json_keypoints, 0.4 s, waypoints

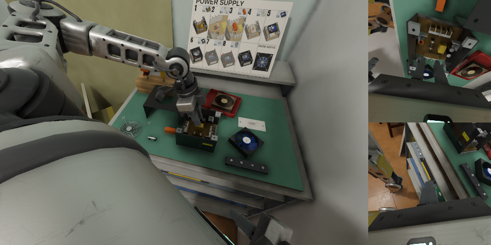R 232 -13 30, 17 76 -63, 86 20 47, 0. L 365 244 120, 16 -29 -95, 87 49 0, 23. Base. Head 44 51. Camera 95 53 507, 45 44 -78, 69 -72 0
{"right": {"points": [211.8, -103.9, 105.1, 223.1, -14.8, 25.0, 240.3, -10.8, 34.3]}, "left": {"points": [346.4, 278.6, 233.9, 383.8, 254.7, 120.4, 346.8, 233.8, 120.5]}, "base": [0.0, 0.0, 0.000], "head": [0.766, 0.890]}

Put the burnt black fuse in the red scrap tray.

{"right": {"points": [211.6, -103.9, 104.8, 222.8, -14.8, 24.6, 240.1, -10.8, 34.0]}, "left": {"points": [347.6, 276.2, 232.4, 385.8, 251.2, 119.4, 348.7, 230.4, 119.5]}, "base": [-0.1, 0.1, 0.000], "head": [0.764, 0.888]}
